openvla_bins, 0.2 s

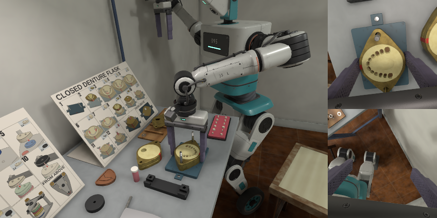R 4 -405 1122, 9 88 46, -41 -39 83, 128. L 82 155 700, 9 88 46, -90 -12 41, 95. Base. Camera 497, -9 -88 -46

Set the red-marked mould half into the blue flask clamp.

128 128 128 128 128 128 255 128 128 128 128 128 128 207 128 128 128
